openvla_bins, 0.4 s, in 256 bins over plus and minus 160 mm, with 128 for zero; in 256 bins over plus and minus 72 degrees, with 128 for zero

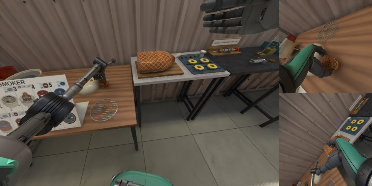R 167 -201 226, -83 -25 50, 56 -47 68, 96, tips 15 -12 123, 21 106 124, 4 106 125, -13 107 122, -28 104 102. L -295 -96 745, 0 69 72, 74 48 -47, 57, tips 15 -11 124, 24 -82 125, 6 -83 125, -10 -43 55, -22 -42 51. Base. Head 10 36. Camera 508, -3 -70 -72

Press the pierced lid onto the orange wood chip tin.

128 128 128 128 128 128 255 128 128 128 128 128 128 128 128 128 128 128 128 128 128 128 129 132 133 128 127 129 112 128 128 128 128 128 128 128 128 128 128 128 128 128 128 128 128 128 128 128 128
